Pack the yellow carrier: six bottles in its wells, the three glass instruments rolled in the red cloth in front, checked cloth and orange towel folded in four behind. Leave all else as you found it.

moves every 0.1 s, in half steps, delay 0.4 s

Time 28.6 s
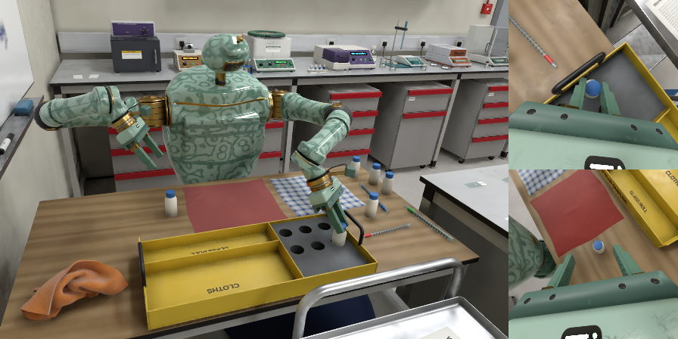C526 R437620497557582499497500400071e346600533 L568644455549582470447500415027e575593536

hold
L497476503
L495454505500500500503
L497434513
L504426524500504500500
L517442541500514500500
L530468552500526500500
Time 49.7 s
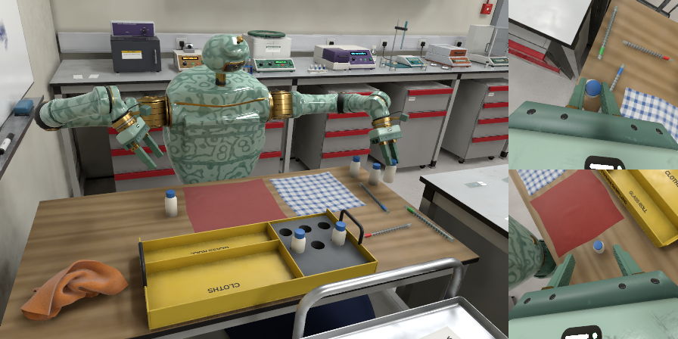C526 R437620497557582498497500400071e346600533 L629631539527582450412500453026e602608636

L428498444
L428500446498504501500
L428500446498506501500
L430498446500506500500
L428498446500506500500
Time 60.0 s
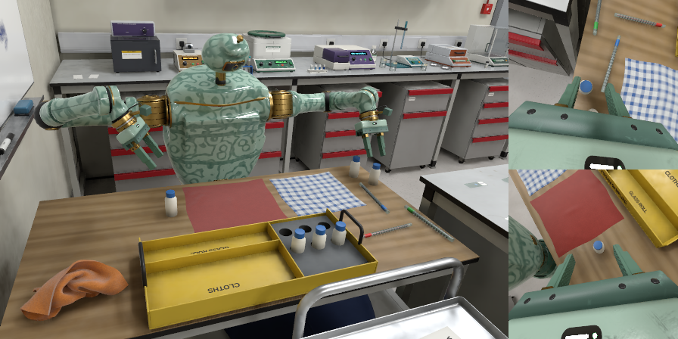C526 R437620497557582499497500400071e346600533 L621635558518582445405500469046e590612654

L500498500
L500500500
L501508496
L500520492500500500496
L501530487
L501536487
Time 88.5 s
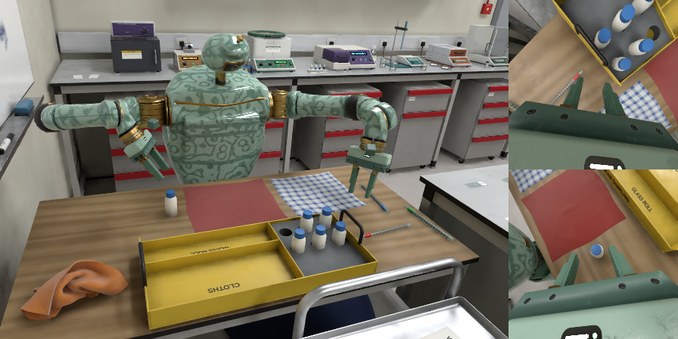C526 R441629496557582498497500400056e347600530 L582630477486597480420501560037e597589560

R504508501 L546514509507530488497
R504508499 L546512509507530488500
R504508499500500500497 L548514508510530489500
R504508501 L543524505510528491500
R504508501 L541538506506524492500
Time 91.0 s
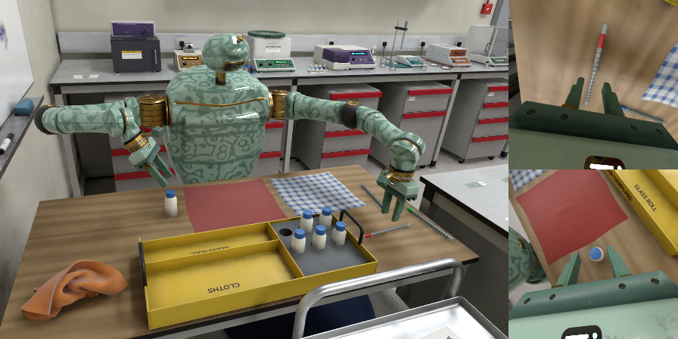C526 R444635495557582498497500400049e348601528 L609649480500600500463500593034e591594550

R509536502
R504530501
R502522501
R500514500
hold
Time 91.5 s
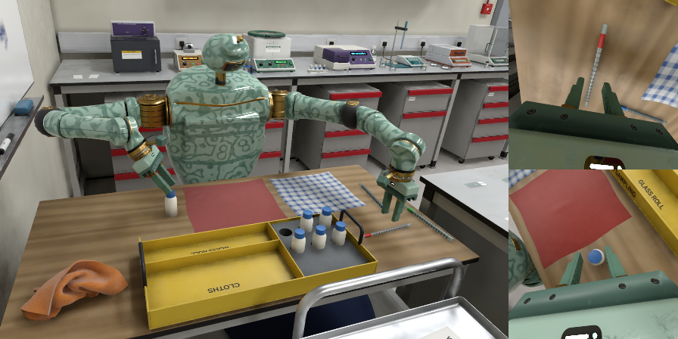C526 R447642495558582499497500400041e348602527 L609649480500600500463500593034e591594550

hold
R499500502
hold
R501500502500502500497
hold
R500498500500500500497
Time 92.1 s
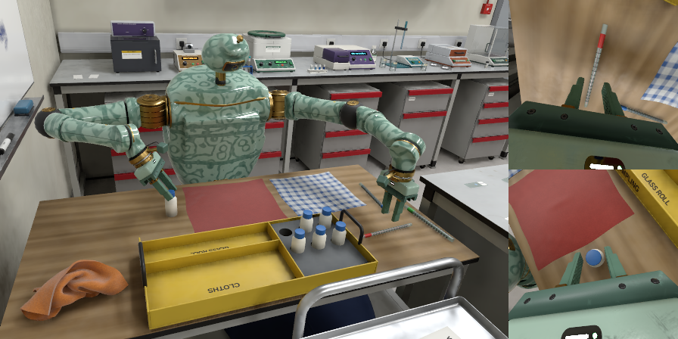C526 R447647495558582498497500400041e349603526 L609649480500600500463500593034e591594550

R498498501500498500497
R499498502500500500497
R501498502500500500497
R500500500500500500497
R500500500500500500497
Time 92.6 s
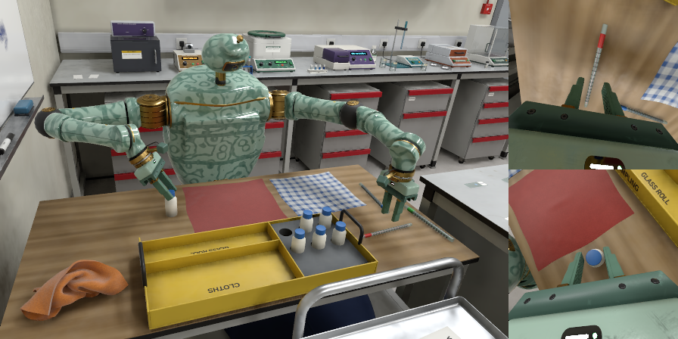C526 R447647495558582498497500400035e349603526 L609649480500600500463500593034e591594550

R499500502500500500497
R501498502498500501497
R500498500498500501497
R500498500500500500497
hold
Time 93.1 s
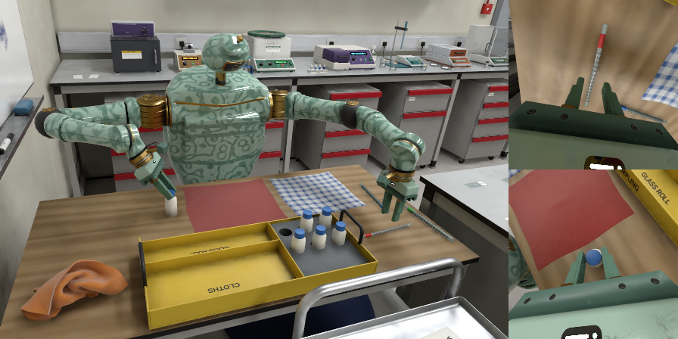C526 R447647495558582498497500400028e349603526 L609649480500600500463500593034e591594550

R499500502500500500497
R501500502500500500497
R501498502500500500497
R500498500500500500497
R498498501500500500497
hold
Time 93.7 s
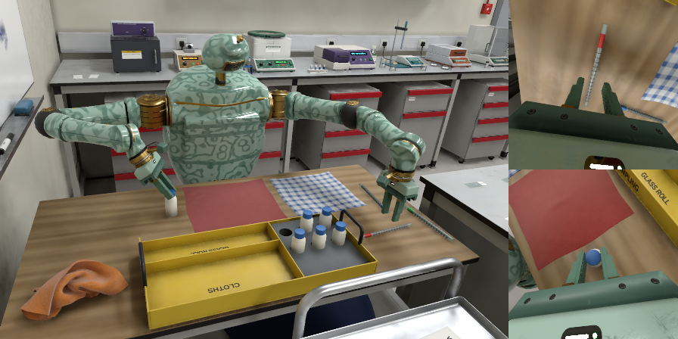C526 R447647495558582498497500400026e349603526 L609649480500600500463500593034e591594550

hold
R501500502
R501496502
R502478501
R506456498
R515438496500500500497
R527432493500502500500
R548446485500514500500e537484445 L501500502
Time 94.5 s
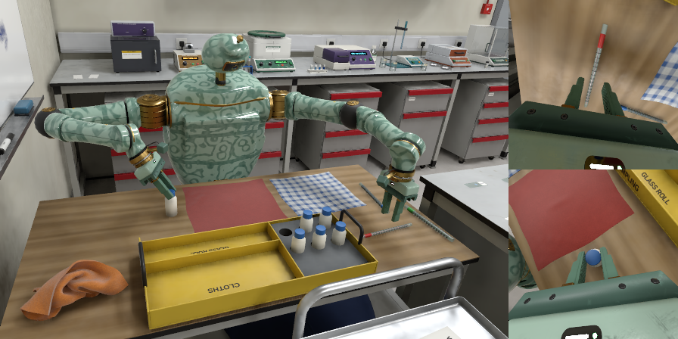C526 R447646495558582498497500400026e349603526 L609649480500600500463500593034e591594550

R569468480500524500500e550482431
R579482479500528500500
R581488479498528501497
R581492479498528499500
R583494478499528498500
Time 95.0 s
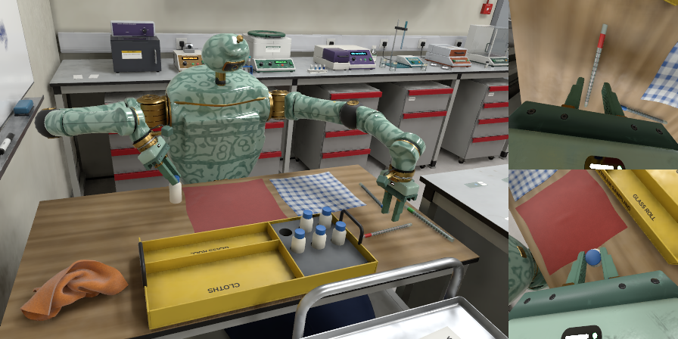C526 R453633494557582496493500400026e353601519 L609649480500600500463500593034e591594550

R583494478499528498500
R581492479500528500500
R581492479498528501500
R581492479498528499500
R581494477499528498500e594476473
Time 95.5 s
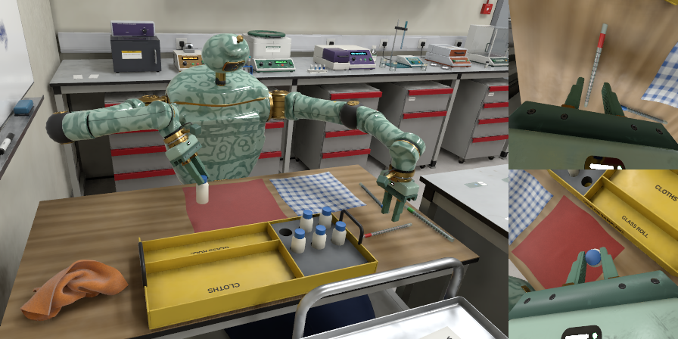C526 R475630488554582482468500405026e373597500 L609649480500600500463500593034e591594550

R580496475499526498500
R580498473498526501500
R579502471500524500500
R576504468499524498500
R574506468499524498500
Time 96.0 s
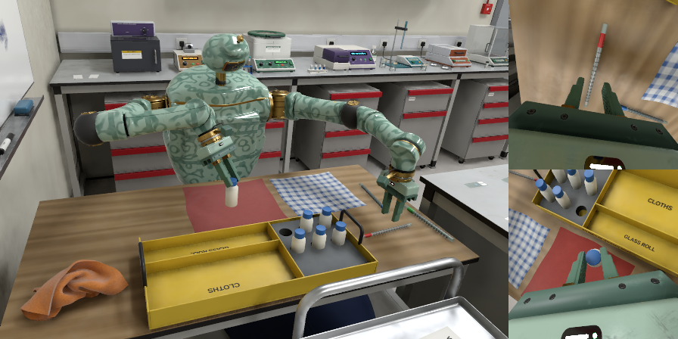C526 R497628482548582469446500416026e398591489 L609649480500600500463500593034e591594550

R565504471498520501500
R554502476498516501500
R537502482499512498500
R524502488499508498500
R513502495
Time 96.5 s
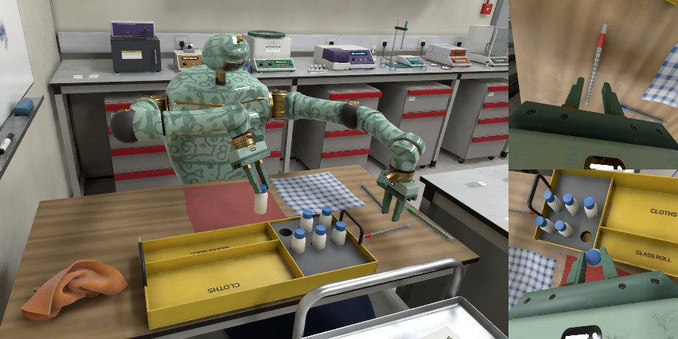C526 R517629475540582459428500431026e423588487 L609649480500600500463500593034e591594550

R504500499
hold
hold
R509504494
R519508487
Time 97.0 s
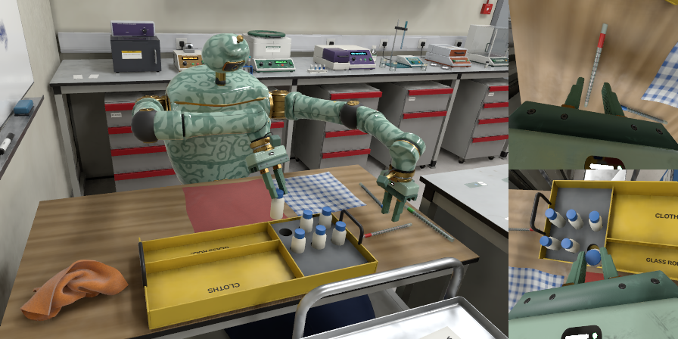C526 R527629470536582455422500438026e434588489 L609649480500600500463500593034e591594550

R530514480
R531518477500502500500
R525522483
R514524490
R505522497
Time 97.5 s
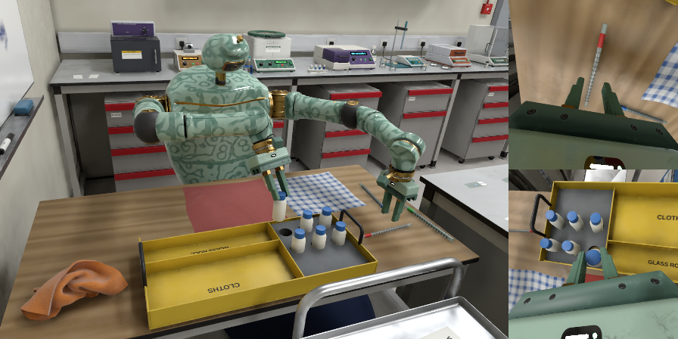C526 R529630469536582455422500438026e436589489 L609649480500600500463500593034e591594550

R500516500
R499506502
hold
hold
hold
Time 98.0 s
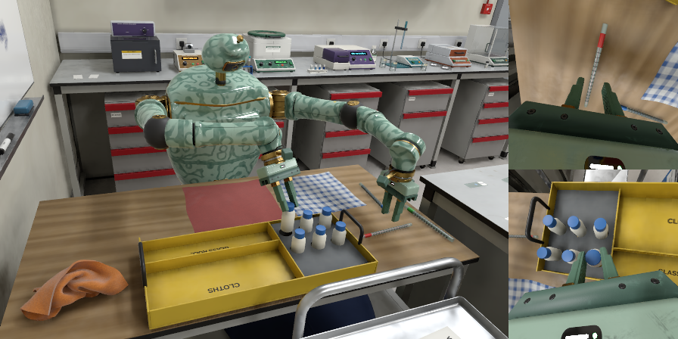C526 R534636465535582455421500439026e442593490 L609649480500600500463500593034e591594550

R500502500
R501506502
R499510502
R499510502
R498510501
R501510502
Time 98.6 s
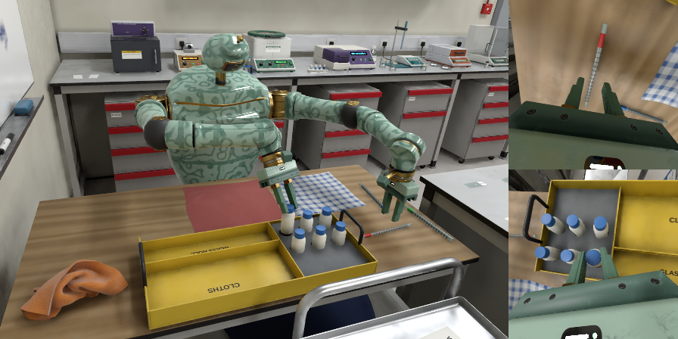C526 R534638465535582455421500438026e442594490 L609649480500600500463500593034e591594550

R500498500
hold
hold
hold
hold
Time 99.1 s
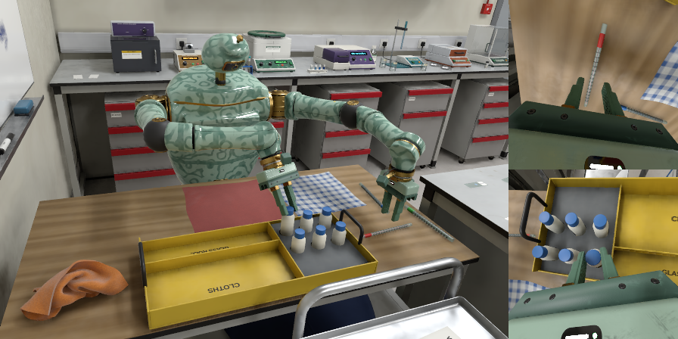C526 R534639465536581454421500438026e441595489 L609649480500600500463500593034e591594550

hold
R499496502500498500500
R497492505
R495492505
R495496505
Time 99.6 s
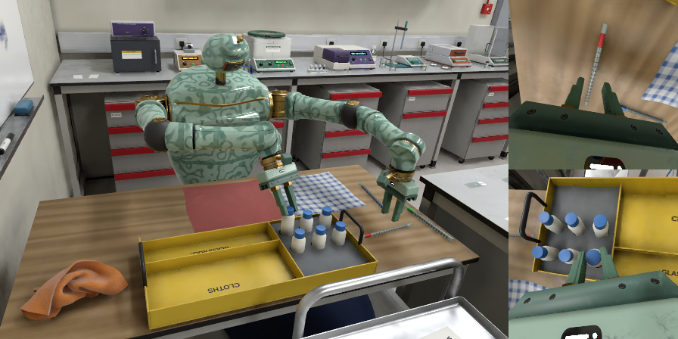C526 R534639465535582455421500438026e442595489 L609649480500600500463500593034e591594550

R497498503
hold
hold
hold
R499502502
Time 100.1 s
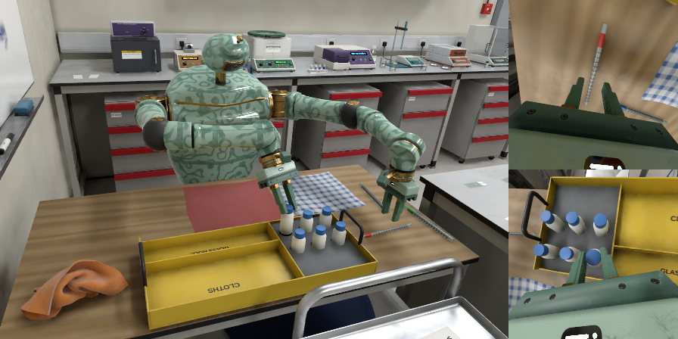C526 R534638466536582455422500438026e441594489 L609649480500600500463500593034e591594550

R499508502
R501510502
R500510500
R499508502
R499508502
R499508502
R500510500
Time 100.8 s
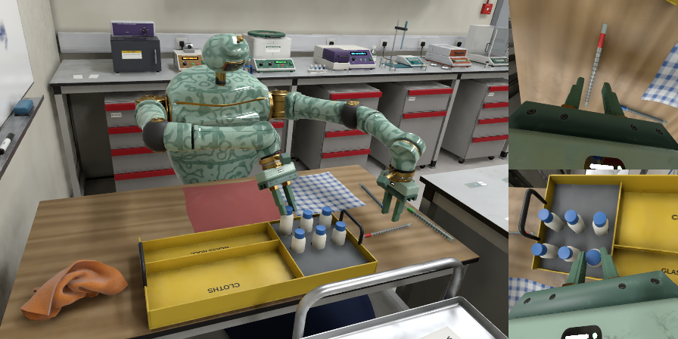C526 R534640466536582455422500438026e441595489 L609649480500600500463500593034e591594550

R500510500
R501510502
R499510502
R498508501
R498508501
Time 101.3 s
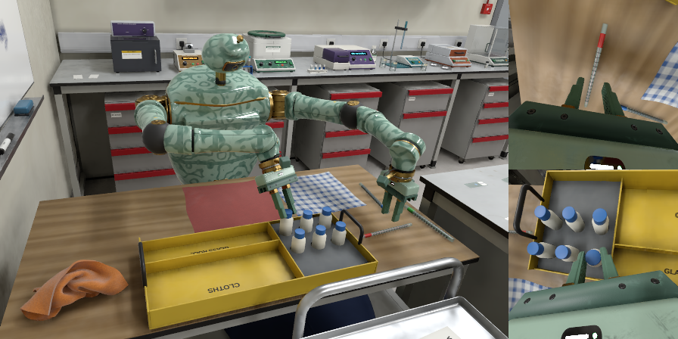C526 R534643466536582455422500438026e441597489 L609649480500600500463500593034e591594550

R500508500
R499506502
R501498502
hold
hold
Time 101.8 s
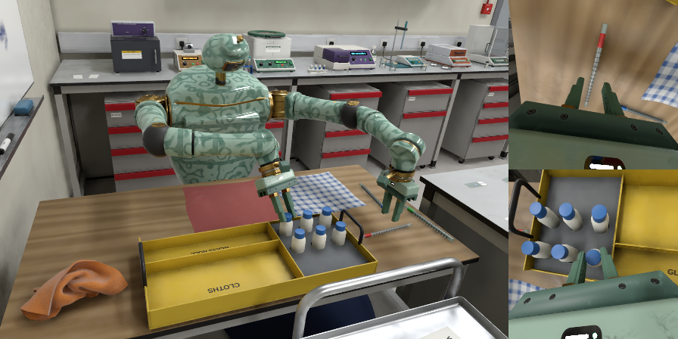C526 R534645466536582455422500438026e441598489 L609649480500600500463500593034e591594550

hold
R498498501
hold
R498500501500500500511
hold
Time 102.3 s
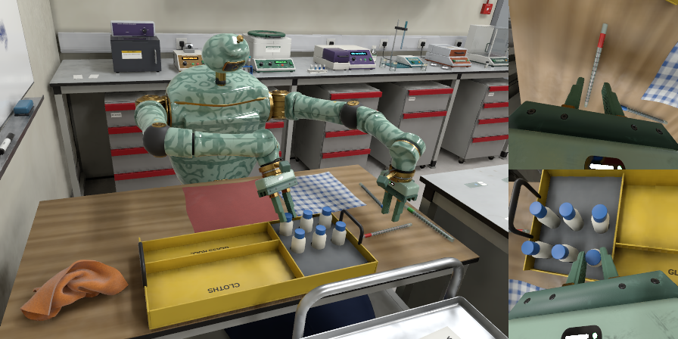C526 R534645466536582455422500438026e441598489 L609649480500600500463500593034e591594550

hold
R501498502
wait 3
R497476503 L498500501500500500497
R491452506500500500503 L499504502
R482434511 L501506502
R469430514 L501508502
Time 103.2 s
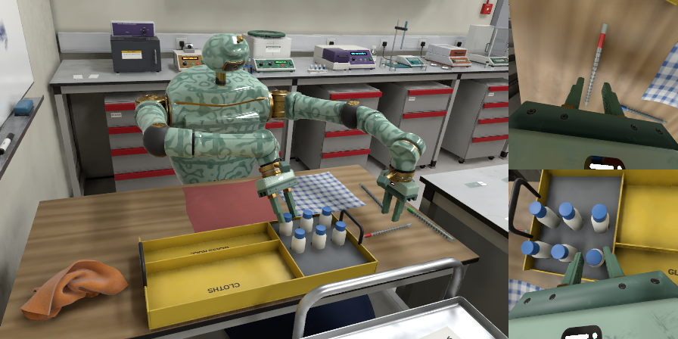C526 R534645466536582455422500438037e441598489 L609649480500600500463500593034e591594550

R446448514505502503500 L498510501
R424472516510506506503 L498510501
R413488516510506508500 L498510501
R409494517510506508500 L498508501
R407496516510506508500 L501508502
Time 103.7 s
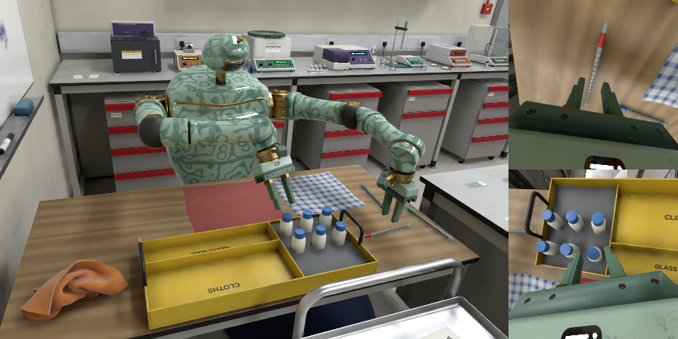C526 R530633468536582455422500438040e437591489 L609650480500600500463500593031e591595550

R407498516510506508500 L501508502
R409498517510506508500 L500508500
R409498517510506508503 L498508501
R408498518512506507500 L499508502
R407496516512506507500 L501508502
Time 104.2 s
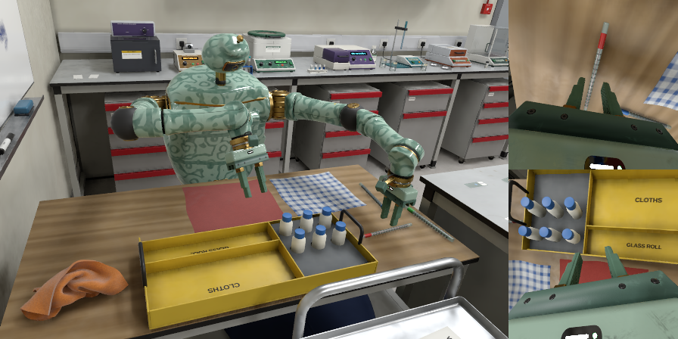C526 R508629471529587460419501442043e419586487 L609653480500600500463499593031e591596550

R409496516510506508500 L500510500
R409496517510506508503 L498510501
R409498517510506508500 L501508502
R411496517510506508500 L501506502
R422496516510506506500 L500506500
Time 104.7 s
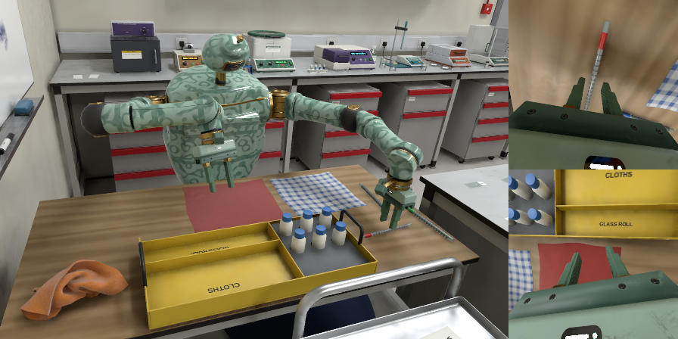C526 R484628475522592467416501446046e399585489 L609656480500600500463500593031e592597550

R435498513508506506500 L498506501
R453500508505504505500 L499504502
R469498506505502503500 L501504502
R483498505
hold
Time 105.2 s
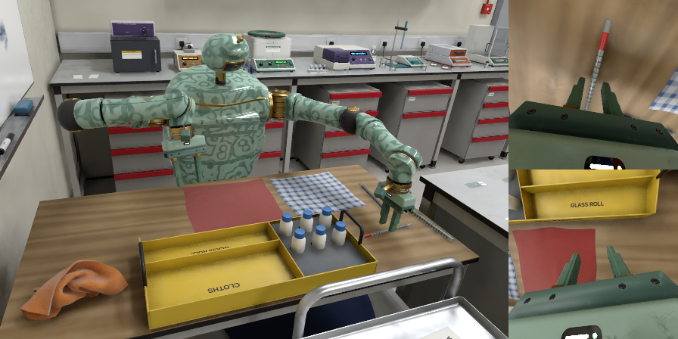C526 R462627479516595474413501451049e381586497 L609658480500600500463500593031e591599550

hold
R501500502
hold
L501500502
L501504502
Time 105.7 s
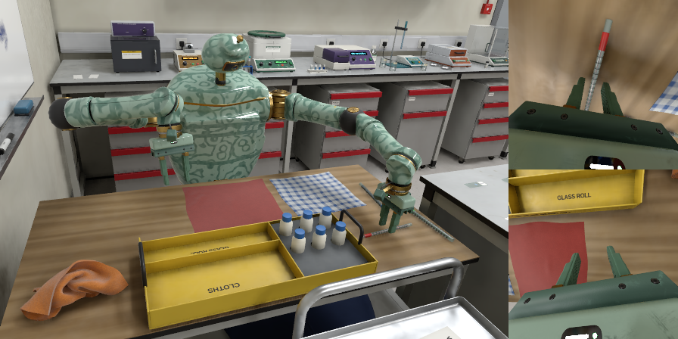C526 R454627480513596477412501452049e375586500 L609660480500600500463500593031e592599550

L501508502
L498508501
L498506501498498499500
L500506500
L501506502
L500508500
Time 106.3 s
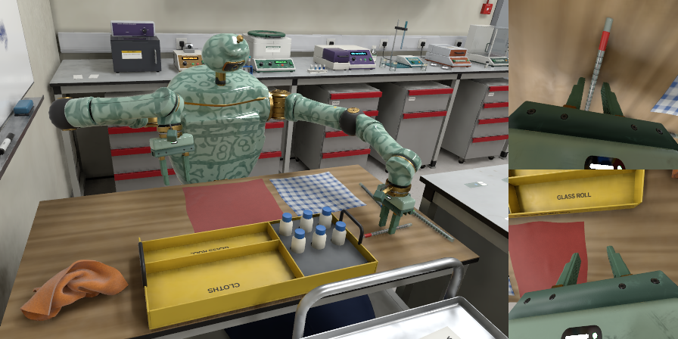C526 R454627480513596477412500452049e375586500 L609661480500600500463499593031e592600550

L501508502
L501508502
L501498502
hold
hold
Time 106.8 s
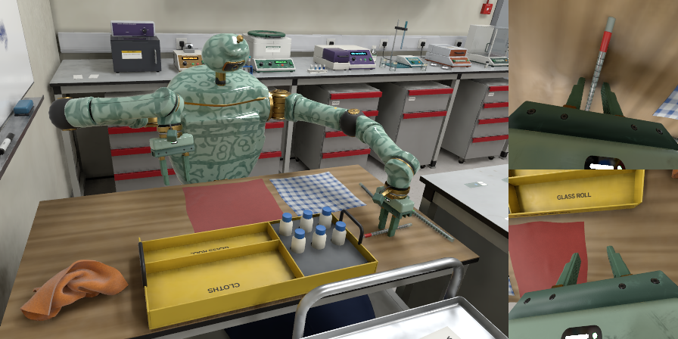C526 R454627480513596477412500452049e375586500 L609663480500600499462501593031e592601551

hold
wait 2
L498498501500500500497
hold
L498496501500500500497
hold
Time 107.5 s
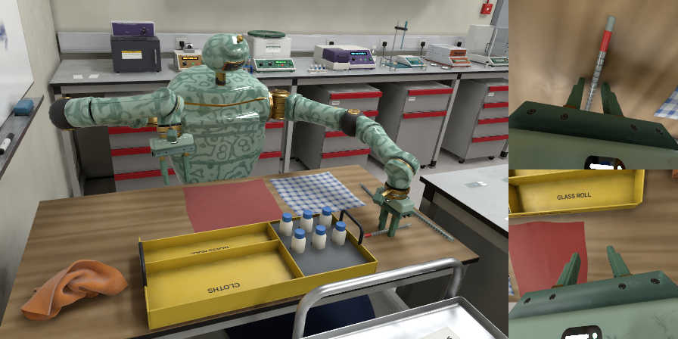C526 R454627480513596477412500452049e375586500 L609663480500600499462501593031e592601551

L501498502500500500497
hold
hold
hold
L500500500500500500497
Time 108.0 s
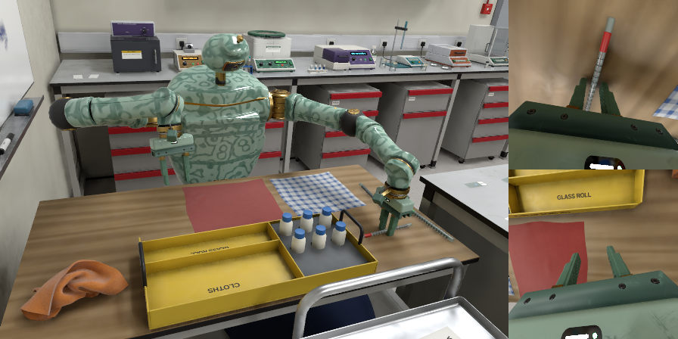C526 R454627480513596477412500452049e375586500 L609663480500600499462501592022e592601551

hold
L498498501500500500497
hold
L501498502500500500497
hold
L500500500500500500497
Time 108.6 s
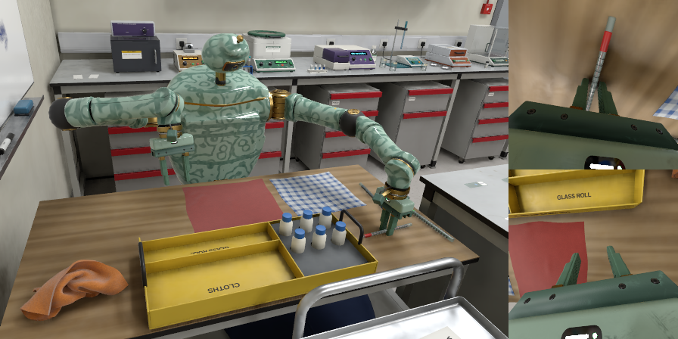C526 R454627480513596477412500452049e375586500 L609663480500600500462500592019e592601551

L498498501
L498498501500500500497
hold
hold
hold
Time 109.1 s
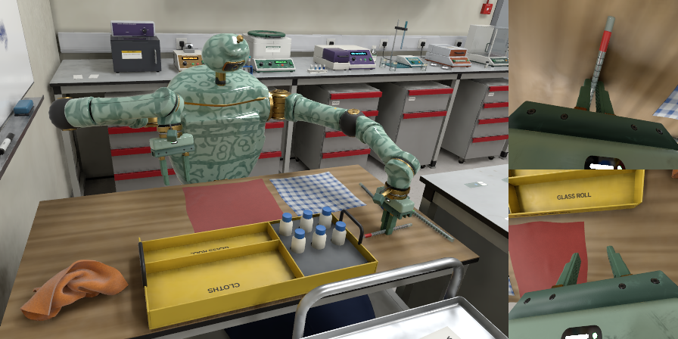C526 R454627480513596477412500452049e375586500 L609663480500600500462500592011e592601551

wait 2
L501476502
L498452507
L487436520500502500500
L473438538500504500500
L458456554500504500500
L447478568501504502500
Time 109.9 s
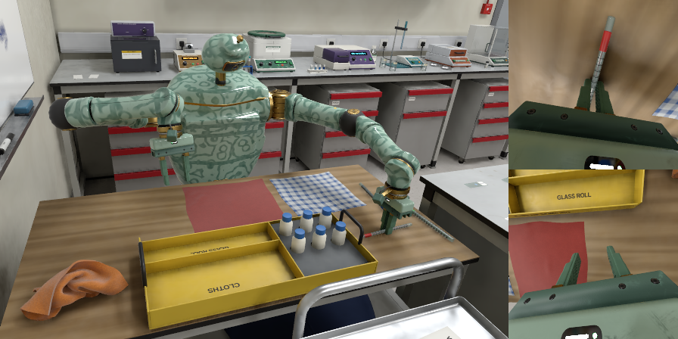C526 R454627480513596477412500452049e375586500 L609662480500600500462500592010e592600551

L443492573501504502500
L441494573501504502500
L439492574
L438492572502504501500
L433494567502504501500
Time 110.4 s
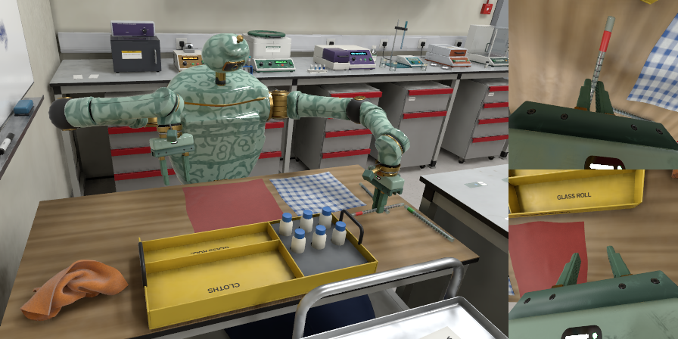C526 R454627480513596477412501452049e375586500 L601649491501600499465501594010e600592564

L427496560501504502500
L419498548
L415498537
L410500528
L407500524
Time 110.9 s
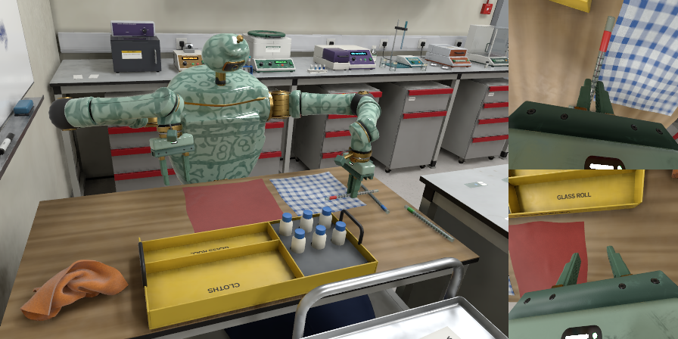C526 R454627480513596477412501452049e375586500 L585648509501600499468501595010e607592579

L407500522
L407500522
L407500522
L409500522
L408500520
